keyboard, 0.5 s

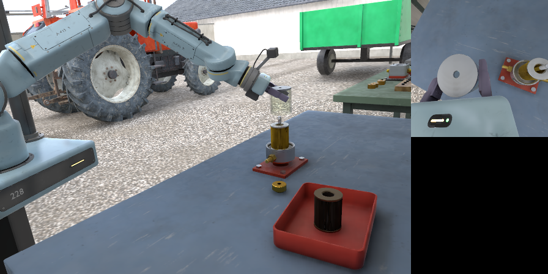R 196 170 845, 83 53 -20, -24 0 -97, 58. Base. Camera 324, -3 30 95, 100 9 0

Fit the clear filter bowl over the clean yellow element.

> a20 r47 s73 e5 x6
